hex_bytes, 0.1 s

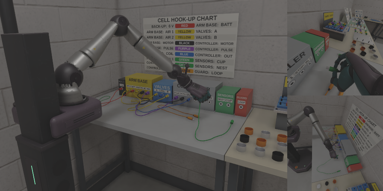R 301 410 1195, 24 88 41, 86 0 -51, 2, tips 17 34 106, 21 57 108, 7 45 63, -10 42 56, -22 42 51. Base. Camera 509, -1 29 96, 100 4 0

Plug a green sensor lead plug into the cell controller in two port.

8136D980E7ED80D81DFFF7FF8117FC7FD7FB7F2800800800800800800800800800800800800
